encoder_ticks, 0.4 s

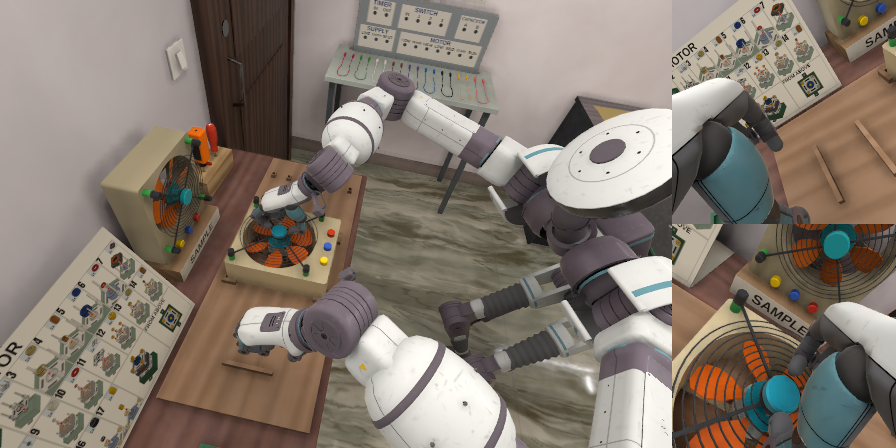R joints 139 46 -95 106 64 -86 80, 816 -194 946, -3 0 -100, 94 -35 -3, 28, tips 24 24 133, 25 92 135, 9 55 88. L joints 138 46 -87 94 81 -69 31, 863 163 1017, 0 1 -100, -94 35 0, 45, tips 22 -13 152, 22 -103 153, 9 -54 92. Torso joints 268. Base. Camera 860 443 1697, -20 -64 -74, -98 17 11
3633,2575,971,3251,2781,1065,2959,28,24,24,133,25,92,135,9,55,88,3623,2567,1061,3119,2964,1265,2399,45,22,-13,152,22,-103,153,9,-54,92,268,0,0,2048

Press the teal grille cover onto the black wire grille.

3637,2590,981,3296,2778,1048,2985,28,25,24,133,25,92,135,9,55,92,3622,2567,1061,3118,2964,1266,2399,45,22,-13,151,22,-103,153,9,-54,92,268,0,0,2048
